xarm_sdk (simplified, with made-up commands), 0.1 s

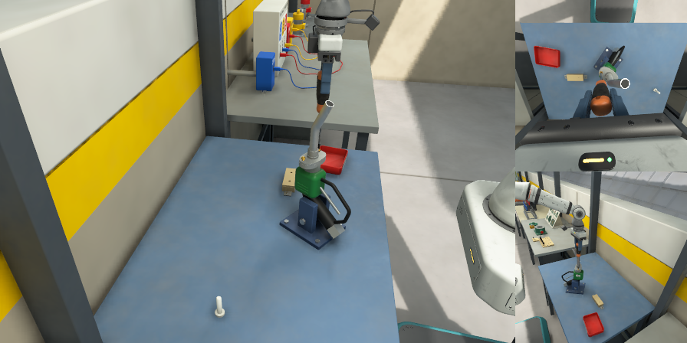R 529 -84 400, 0 0 -100, -16 99 0, 33. Base. Camera 448 816 744, 22 -81 -55, -97 -26 0
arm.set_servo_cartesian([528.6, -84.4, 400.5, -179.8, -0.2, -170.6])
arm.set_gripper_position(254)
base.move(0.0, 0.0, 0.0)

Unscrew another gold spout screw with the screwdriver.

arm.set_servo_cartesian([528.0, -84.7, 394.9, -179.8, -0.1, -166.5])
arm.set_gripper_position(181)
